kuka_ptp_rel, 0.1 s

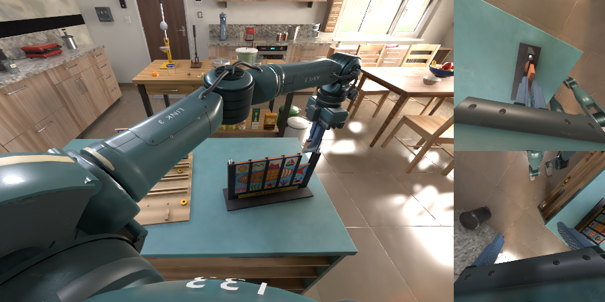R joints 135 60 -99 120 -55 104 -117, 320 -240 418, 0 0 -100, 0 100 0, 110. L joints 96 2 -96 35 -81 92 -12, 621 77 252, -1 0 -100, -71 -71 1, 7. Torso joints 496. Base. Head 34 40. Camera 99 48 583, 63 43 -64, 56 -83 0

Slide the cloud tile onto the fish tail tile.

L: PTP_REL {A1 -0.09, A2 -0.24, A3 -0.02, A4 -0.61, A5 -0.03, A6 0.00, A7 -0.36}
L: GRIP(0.0)
